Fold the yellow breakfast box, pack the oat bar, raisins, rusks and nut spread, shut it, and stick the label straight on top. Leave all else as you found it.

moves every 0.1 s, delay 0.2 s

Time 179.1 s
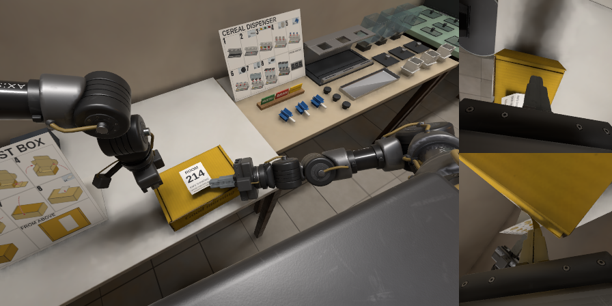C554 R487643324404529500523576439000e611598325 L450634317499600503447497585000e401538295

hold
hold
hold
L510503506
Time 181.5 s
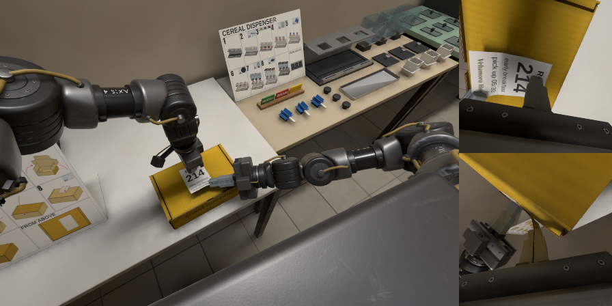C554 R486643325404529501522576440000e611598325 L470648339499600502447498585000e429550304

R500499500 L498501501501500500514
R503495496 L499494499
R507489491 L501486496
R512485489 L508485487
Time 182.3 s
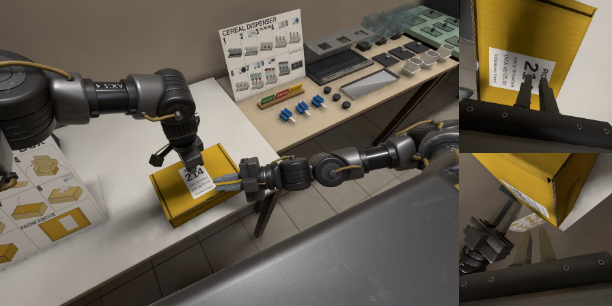C554 R491637321404529500523576439014e616593324 L472644336499600503447497585014e427547304

R541479510 L515502475
R535481509 L512507481e507502501
R527485506 L507513488e507505501
R515492503 L502515495e505508502
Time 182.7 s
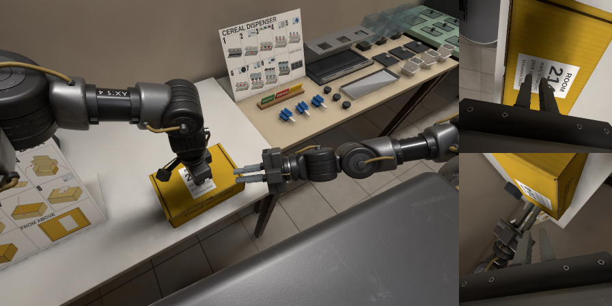C554 R506629324404529501523576439014e629579319 L478644326499600503447497585014e428548303

L500513499499500500500e503511501
L500508500
hold
hold
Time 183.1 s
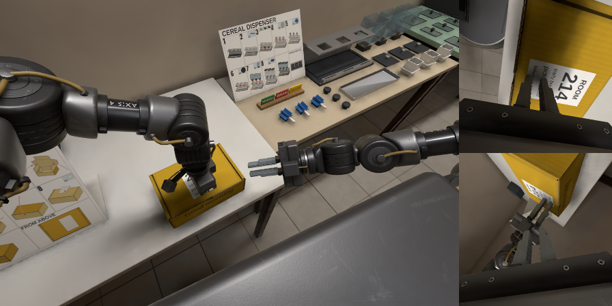C554 R514625326404529500523576439014e634572316 L480649323499600503447497585014e430551304

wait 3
R500500501
hold
R500501502
hold
hold
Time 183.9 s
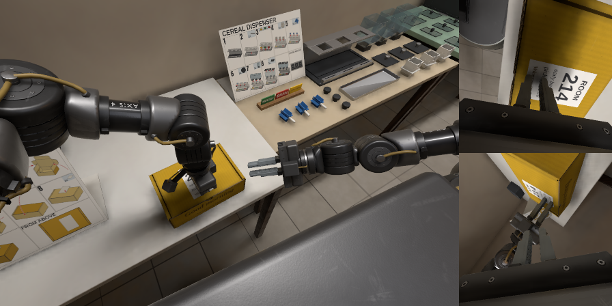C554 R514625326404529500523576439014e634572316 L480649323498600502447497585014e430551304

hold
R500500500500500500540 L499491500
R500500500500500500540 L497479498500500500540
R500499500500500500540 L486470491500500500540
R500499499500500500540 L474469481500500500540
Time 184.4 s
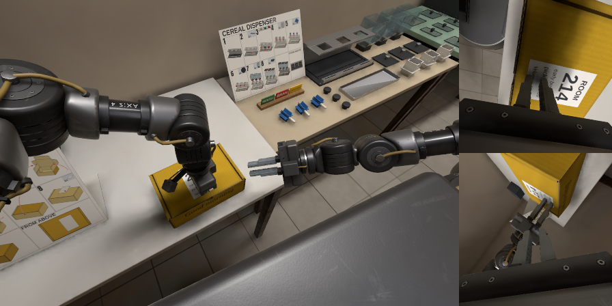C554 R514626326404529500523576439014e634572316 L480648323499600502447497585014e430550304

R499499499500500500540 L464472475499500499540
R498500499500500500540 L460475473499500499540e454477487
R499500500500500500540 L459477472498500499540e457479485
R500500500500500500540 L460477472498500500536e458479483
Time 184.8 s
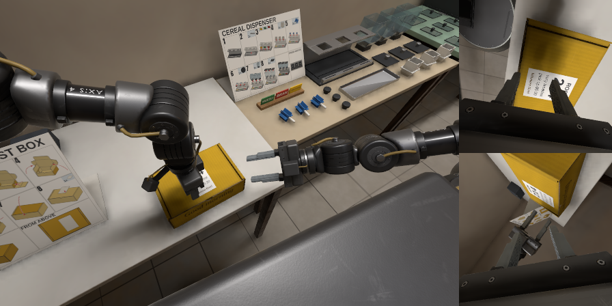C554 R514625326404529500523576439054e633572316 L471637317499600503447497585060e419542302

R501500500500500500529 L460476472e457479480
L461479472499500500500e460481478
L466481477
L474485482
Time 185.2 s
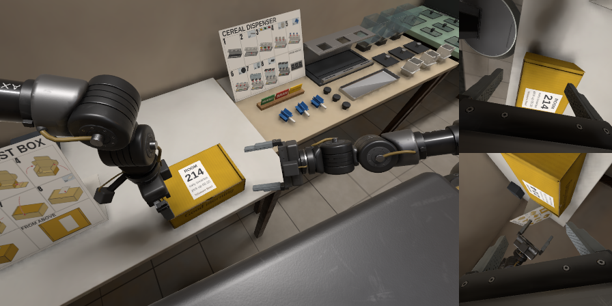C554 R514626326404529500523576439110e633572316 L455627305500600501447499585110e401533294

L486492490
L495497497499500500500
hold
hold
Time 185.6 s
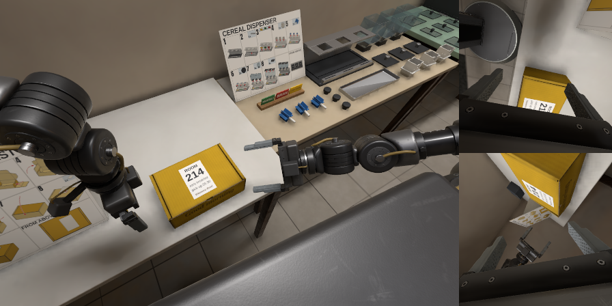C554 R514626326404529500523576439110e634572316 L445621298500600501447499585110e390528288

hold
hold
hold
R500499499
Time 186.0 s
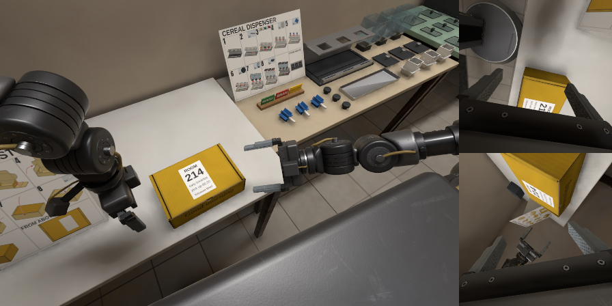C554 R514626326404529500523576439110e634572316 L445621298500600500447500585110e390528287

hold
hold
hold
hold
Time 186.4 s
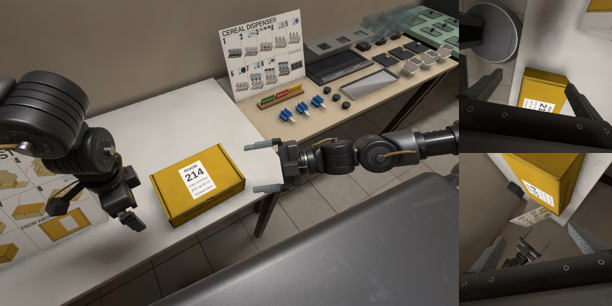C554 R514625326404529500523576439110e634572316 L445621298500600500447500585110e390528287

hold
hold
hold
hold
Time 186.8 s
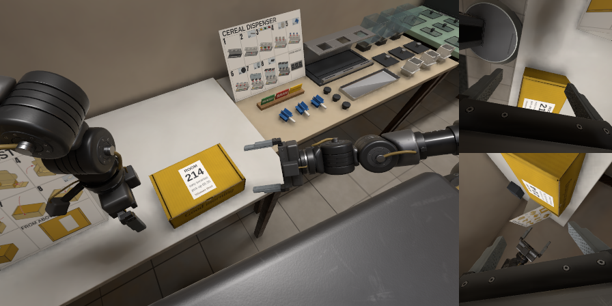C554 R514625326404529500523576439110e634572316 L445621298500600500447500585110e390528287

hold
hold
hold
hold
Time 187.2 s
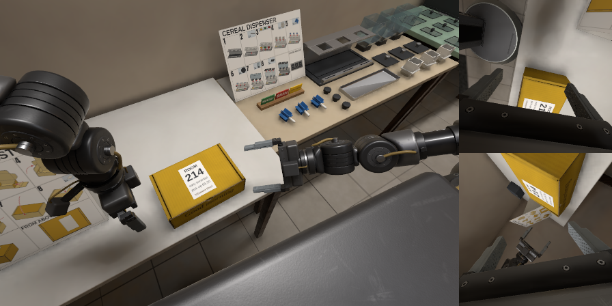C554 R514625326404529500523576439110e634572316 L445621298500600500447500585110e390528287

done
